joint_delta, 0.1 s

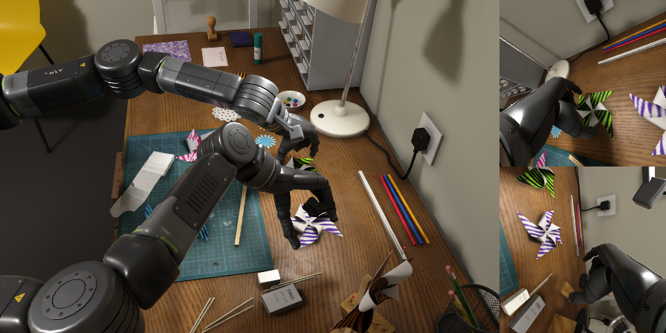R joints 128 27 -99 83 -123 73 -158, 735 -172 858, 27 -55 -79, 89 45 0, 52, tips 15 0 124, 16 92 125, 6 43 74, -10 40 66, -22 39 60. L joints 121 4 -100 46 70 -75 68, 781 70 796, 0 0 -100, -93 -38 0, 55, tips 15 1 124, 15 -94 126, 6 -44 75, -10 -40 66, -22 -40 60. Torso joints 78. Camera 520 -628 1454, 16 72 -68, 98 -22 0

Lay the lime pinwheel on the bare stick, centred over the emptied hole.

R490540498467505454442485t500511500i500490500m500499500r500499499l501499499 L491506498509493506508501t500500500i499499500m500501500r500500500l500500500
